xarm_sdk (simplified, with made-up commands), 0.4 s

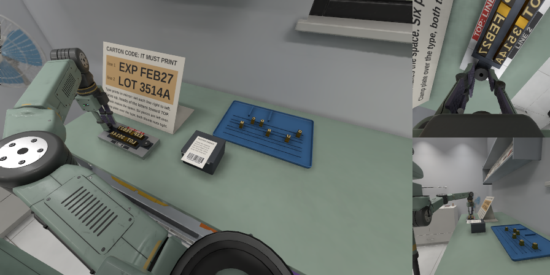R 556 578 876, 0 0 -100, -94 -35 0, 27. Base. Head 21 46. Camera 231 28 1319, 64 24 -72, 35 -94 0
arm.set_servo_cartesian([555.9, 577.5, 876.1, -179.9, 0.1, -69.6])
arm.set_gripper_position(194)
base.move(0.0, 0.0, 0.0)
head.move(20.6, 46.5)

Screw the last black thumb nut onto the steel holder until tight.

arm.set_servo_cartesian([555.8, 577.5, 870.2, -180.0, 0.0, -69.1])
arm.set_gripper_position(133)
base.move(0.0, 0.1, 0.0)
